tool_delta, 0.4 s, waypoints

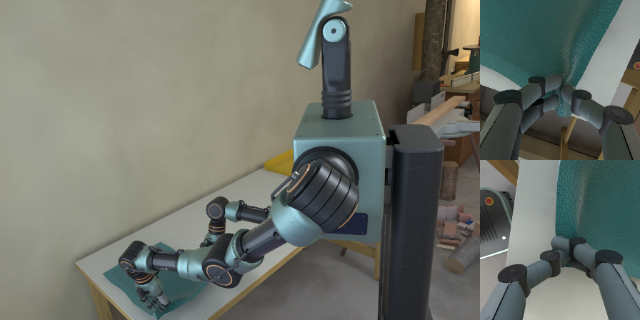R -175 800 1037, -17 97 -18, -86 -6 50, 0, tips 0 4 142, 12 -1 144, -12 17 145. L -341 800 885, 6 97 23, 88 6 -48, 0, tips 0 9 146, 12 -6 148, -12 -6 145. Base. Camera 876, -4 35 94, 99 10 0

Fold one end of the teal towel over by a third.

R515513479499504497500t500522483i500481488m500478491 L495490476502505500500t500467478i500530482m500522488 B500500500
